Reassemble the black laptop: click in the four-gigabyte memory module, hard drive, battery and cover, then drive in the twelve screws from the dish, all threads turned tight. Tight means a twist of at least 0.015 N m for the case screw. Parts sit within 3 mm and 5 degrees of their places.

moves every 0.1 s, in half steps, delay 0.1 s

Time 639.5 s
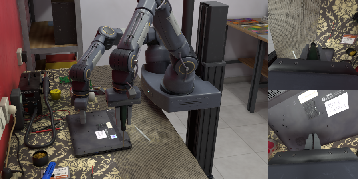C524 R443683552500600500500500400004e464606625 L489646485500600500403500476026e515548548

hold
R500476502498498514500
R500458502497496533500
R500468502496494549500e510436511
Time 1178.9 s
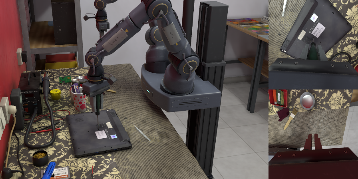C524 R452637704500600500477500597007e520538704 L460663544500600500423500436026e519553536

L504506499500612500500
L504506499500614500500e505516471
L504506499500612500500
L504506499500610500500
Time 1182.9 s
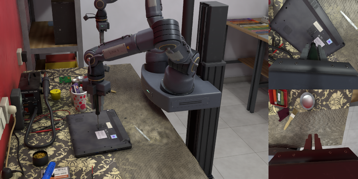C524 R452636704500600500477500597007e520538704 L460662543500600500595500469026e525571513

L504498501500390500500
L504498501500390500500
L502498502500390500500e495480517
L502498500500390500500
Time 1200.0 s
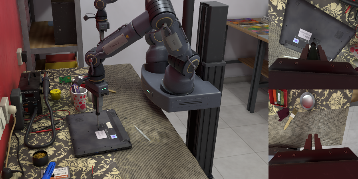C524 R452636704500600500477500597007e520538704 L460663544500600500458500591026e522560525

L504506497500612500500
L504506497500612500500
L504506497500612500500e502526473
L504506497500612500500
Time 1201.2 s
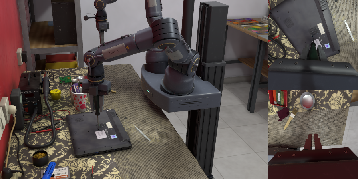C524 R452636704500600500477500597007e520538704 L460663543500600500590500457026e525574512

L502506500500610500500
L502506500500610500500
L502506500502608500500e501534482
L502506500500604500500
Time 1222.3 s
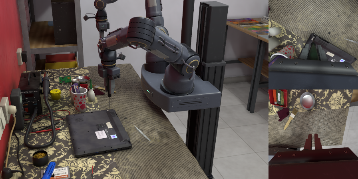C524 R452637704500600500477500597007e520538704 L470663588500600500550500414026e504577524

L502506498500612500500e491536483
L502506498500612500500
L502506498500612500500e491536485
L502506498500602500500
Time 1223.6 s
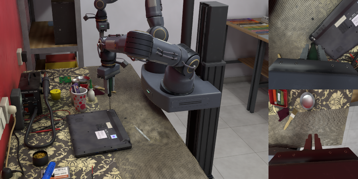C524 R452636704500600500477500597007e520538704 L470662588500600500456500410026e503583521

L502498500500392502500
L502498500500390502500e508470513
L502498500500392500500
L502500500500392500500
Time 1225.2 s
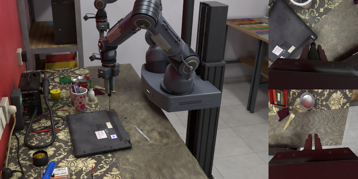C524 R452636704500600500477500597007e520538704 L470662588500600500534500594026e509558538

L502498500500392500500e506480523
L502500500500392500500
L500500500500392500500
L500498500500392500500e506484525
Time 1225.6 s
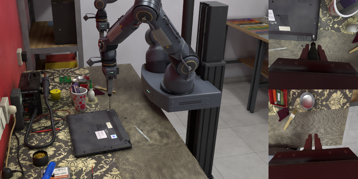C524 R452636704500600500477500597007e520538704 L470662588500600500455500589026e510553544

L502498500500392500500
L502498498500392500500
L502498500498392502500e504484526
L502498500498392500500
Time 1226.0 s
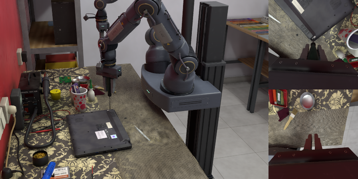C524 R452636704500600500477500597007e520538704 L470662588500600500404500528026e512550549

L502500500500398500500
L502502500500436502500
L502506500
L502506498500498500500
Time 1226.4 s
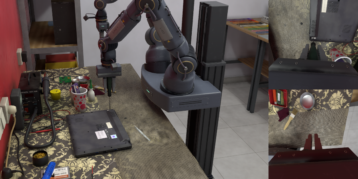C524 R452637704500600500477500597007e520538704 L470662589500600500405500470026e512548553

L502506498500508500500
L502506498500546500500
L502506500500586500500
L502506500500606500500e489520469
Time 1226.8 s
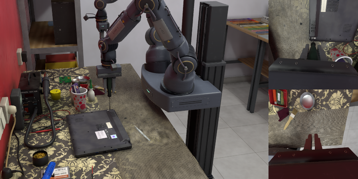C524 R452637704500600500477500597007e519538704 L470663589500600500400500492026e511549551

L504506499500610500500
L504506497500610500500
L504506497500610500500
L504506497500610500500e489526469
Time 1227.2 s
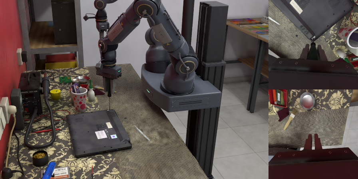C524 R452637704500600500477500597007e519538704 L470663589500600500425500566026e510553545

L504506497500612500500
L504506497500612500500
L504506497498612500500e489526471
L504506497498610500500
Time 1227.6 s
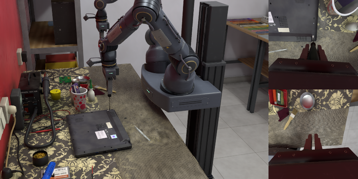C524 R452637704500600500477500597007e519538704 L470663589500600501487499599026e509556540

L504506497500612500500
L504506497500610500500
L504506497498612500500e488532474
L502506498498610500500
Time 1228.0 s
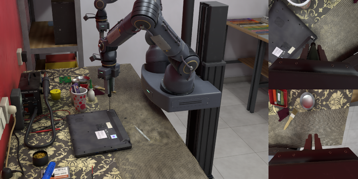C524 R452636704500600500477500597007e520538704 L470663589500600500570500571026e507563533

L501506496500612500500
L501506496500612500500e490534475
L502506498500610500500
L502506498500612500500
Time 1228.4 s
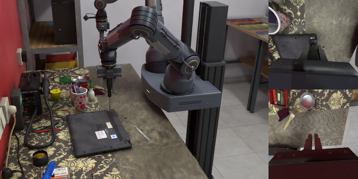C524 R452636704500600500477500597007e520538704 L470663588500600500600500498026e506569528

L502506498500612500500e490534477
L502506498500612500500
L502506498500612500500e490536479
L502506498500612500500
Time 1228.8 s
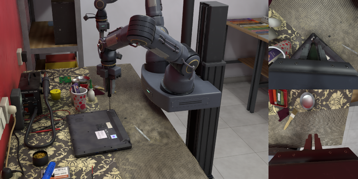C524 R452636704500600500477500597007e520538704 L470663588500600500566500425026e504575524

L502506498500610500500
L502506498500612500500e491536483
L502506498500612500500
L502506498500612500500e491536485
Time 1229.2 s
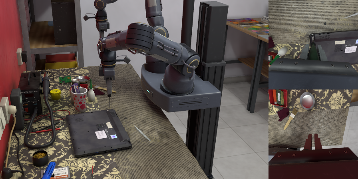C524 R452637704500600500477500597007e520538704 L470663589500600500491500400026e503581521

L502506498500602500500
L504506497500568500500
hold
hold
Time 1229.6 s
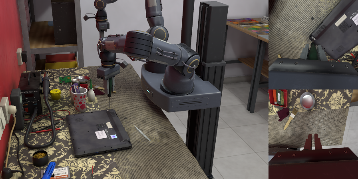C524 R452636704500600500477500597007e520538704 L470663589500600500438500421026e502585520

hold
L502500498
L502494498498494500500
L504494497498456500500e503490504
L504494499500416500500
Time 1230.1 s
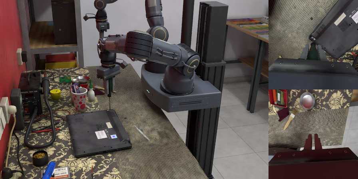C524 R452637704500600500477500597007e520538704 L470662588500600500442500419026e502584520

L502496500500396500500
L500498500500390500500e506472511
L502498500500388502500
L502498500500392502500
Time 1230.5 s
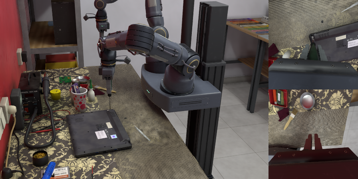C524 R452636704500600500477500597007e520538704 L470662588500600500515500401026e504577523

L502498500500394500500e505474515
L502500500500392500500
L502500500500392500500
L504498501500390500500e507472519
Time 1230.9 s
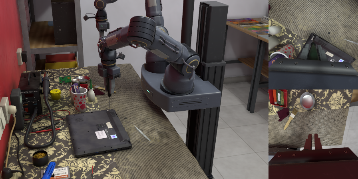C524 R452636704500600500477500597007e520538704 L470662588500600500582500442026e506570527

L502498502500390500500
L502498500500392500500
L502498500500390500500e508474521
L502498500500392500500
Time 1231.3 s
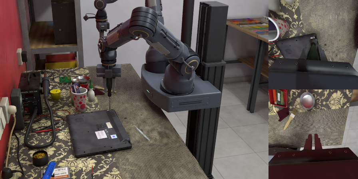C524 R452636704500600500477500597007e520538704 L470662588500600500598500520026e507565531

L502498500500390500500
L502498502500392500500e504478524
L502500502500388500500
L502500500500390500500
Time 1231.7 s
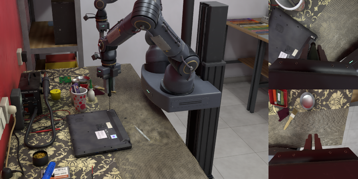C524 R452636704500600500477500597007e520538704 L470662589500600500552500585026e508559537

L500498500500392500500e506480523
L500498500500392500500
L502498500500392500500
L502498500500392502500e506480525
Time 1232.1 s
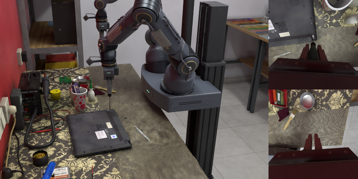C524 R452637704500600500477500597007e520538704 L470662589501600500473500596026e510554543

L502498500500392500500
L502498498500390500500
L500498500498392500500e504486526
L502500500498392500500
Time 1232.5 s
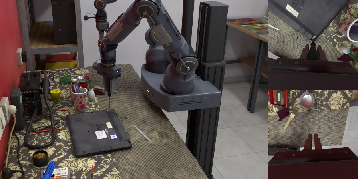C524 R452637704500600500477500597007e520538704 L470662588500600500411500546026e511551548

L502500498500392500500
L502498498500396502500
L502502500500438502500
L502506500500478500500
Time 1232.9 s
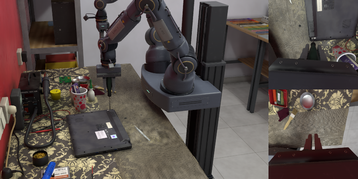C524 R452636704500600500477500597007e520538704 L470662588500600500404500474026e512548554

L502506500
L502506500500508500500
L502506500500546502500
L502506500500586500500e491518471
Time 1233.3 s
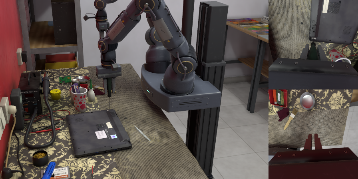C524 R452636704500600500477500597007e520538704 L470663588500600500403500475026e512548553

L502506500500608500500
L504506499502612500500
L504506499502612500500
L504506499500612500500e489522467
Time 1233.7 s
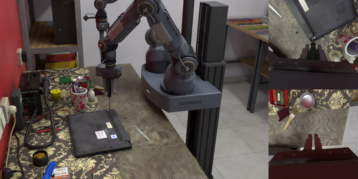C524 R452637704500600500477500597007e520538704 L470663589500600500408500540026e511551548

L504506499500610500500
L504506497500612498500
L504506497500612498500
L504506497500614498500e489528469
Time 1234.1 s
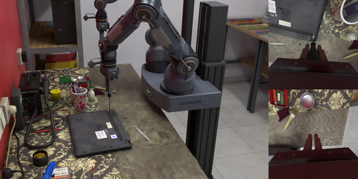C524 R452637704500600500477500597007e520538704 L470663589500600500477500597026e509556541

L504506497500610500500
L504506497500612500500
L504506497498614500500e487530472
L504506497498614500500
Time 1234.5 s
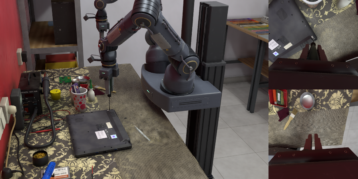C524 R452636704500600500477500597007e520538704 L470663589500600500555500584026e508561535

L503506495500610500500
L503506495500614500500
L504506497498614500500e488534476
L502506498498614500500
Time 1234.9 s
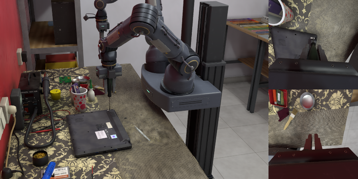C524 R452637704500600500477500597007e520538704 L470663589500600501598500518026e506567530

L502506498498612500500
L501506496500610500500e490536477
L501506496500614500500
L501506496500614500500
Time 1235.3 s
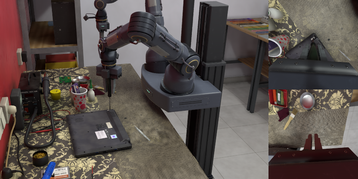C524 R452636704500600500477500597007e520538704 L470663588500600500580500440026e505573525

L502506498498610500500e489536484
L502506498498610500500
L502506498500610500500
L502506498500612500500e491536483
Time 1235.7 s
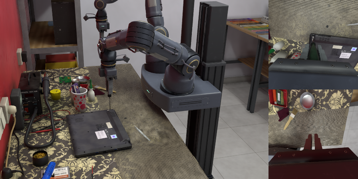C524 R452637704500600500477500597007e520538704 L470663588500600500512500401026e503579522

L502506498500612500500
L502506498500604500500
L504506497500564500500
hold
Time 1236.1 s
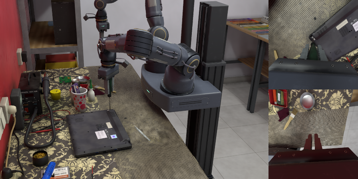C524 R452636704500600500477500597007e520538704 L470663589500600500441500420026e502584520

L504506497500506500500
hold
hold
L502500498e498508498
